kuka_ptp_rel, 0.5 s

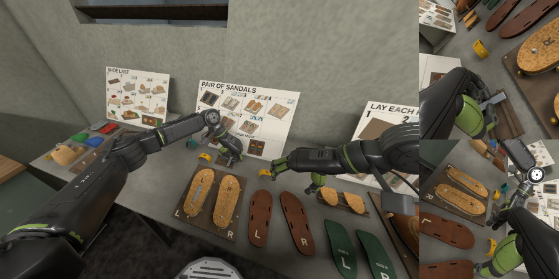R joints 78 81 -63 137 101 -64 -6, 328 -206 1045, 5 -1 -100, 47 88 2, 74, tips 15 2 124, 24 91 125, 6 91 126, -10 41 66, -22 40 59. L joints 76 11 -79 64 105 -69 -59, 504 -58 908, 0 0 -100, 26 97 0, 0, tips 18 -34 106, 19 -55 107, 6 -43 70, -10 -41 62, -21 -40 55. Torso joints 422. Base. Head 4 42. Camera 106 4 1397, 73 6 -68, 8 -100 0

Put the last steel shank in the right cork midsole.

R: PTP_REL {A1 -0.08, A2 0.04, A3 -0.06, A4 0.02, A5 -0.07, A6 0.10, A7 -0.05}
R: GRIP(74.2)
L: PTP_REL {A1 1.72, A2 9.90, A3 -1.70, A4 25.76, A5 -3.60, A6 4.41, A7 17.87}
L: GRIP(0.0)
L: SET_thumb({thumb_x -0.9, thumb_y -2.3, thumb_z -1.0})
L: SET_index({index_x -0.3, index_y 0.9, index_z -0.3})
L: SET_middle({middle_x 0.1, middle_y -1.1, middle_z -3.5})
L: SET_ring({ring_x 0.2, ring_y -1.0, ring_z -3.0})
L: SET_little({little_x -0.7, little_y -1.0, little_z -1.5})
